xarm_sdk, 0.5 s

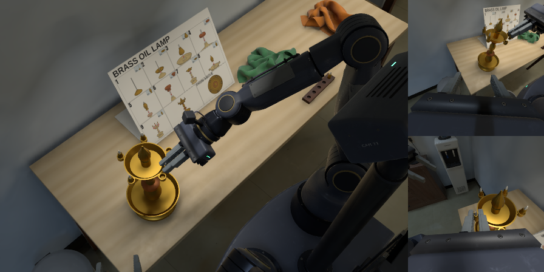R 383 133 284, 25 79 -56, 95 -30 0, 11. L 269 375 288, 69 -44 -58, -53 -85 0, 69. Base. Camera -48 428 1199, 39 -39 -84, -70 -71 0
right.set_servo_cartesian([382.6, 133.0, 284.5, 180.0, -55.8, 72.6])
right.set_gripper_position(82)
left.set_servo_cartesian([268.7, 374.9, 288.4, 180.0, -54.9, -32.2])
left.set_gripper_position(535)
base.move(0.0, 0.0, 0.0)

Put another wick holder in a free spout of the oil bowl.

right.set_servo_cartesian([380.9, 150.9, 281.1, 180.1, -55.9, 77.4])
right.set_gripper_position(0)
left.set_servo_cartesian([268.6, 374.7, 288.5, 180.0, -54.9, -32.3])
base.move(0.0, 0.1, 0.0)
